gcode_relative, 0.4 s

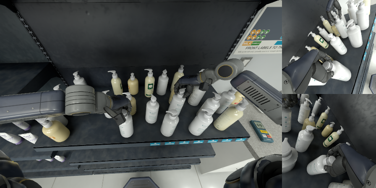R 494 -239 184, 1 2 -100, 75 67 2, 24, tips 14 28 124, 22 68 126, 3 66 126, -12 59 122, -28 60 109. L 380 60 182, 0 -1 -100, -81 59 0, 24, tips 14 -28 124, 24 -68 126, 3 -65 126, -12 -59 121, -28 -61 109. Base. Camera 116 -5 595, 69 -4 -72, -5 -100 0

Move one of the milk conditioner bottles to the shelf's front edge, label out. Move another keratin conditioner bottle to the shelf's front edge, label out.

T1 G91 G1 X-23.8 Y-71.2 Z-0.1 A-0.1 B0.0 C-3.9 S9.9
T1 M100 (thumb) -0.7 -2.7 1.6
T1 M100 (index) -0.2 1.0 0.1
T1 M100 (middle) 0.2 1.0 0.3
T2 G91 G1 X-4.0 Y-88.3 Z0.0 A0.5 B-0.6 C23.5 S8.8
T2 M100 (thumb) 0.3 1.1 1.0
T2 M100 (middle) 0.1 -1.2 0.7
M100 (base) 0.0 0.3 0.0
